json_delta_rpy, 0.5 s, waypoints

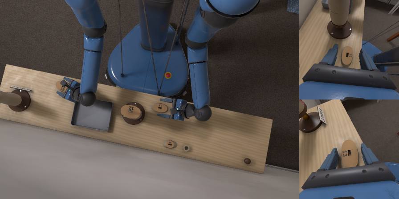R 341 -375 25, -18 -75 -64, -97 23 0, 68. L 346 132 72, 2 -76 -65, -100 -3 0, 63. Base. Camera 432 88 1389, -8 -2 -100, -21 98 0

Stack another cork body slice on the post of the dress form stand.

{"right": {"position": {"x": 0.1, "y": -0.1, "z": -4.9}, "rotation": {"roll": 0.1, "pitch": -0.1, "yaw": 0.1}, "grip": 0.33}, "left": {"position": {"x": -0.2, "y": 0.1, "z": 0.1}}, "base": {"forward": 0.0, "left": 0.1, "turn_left": 0.0}}
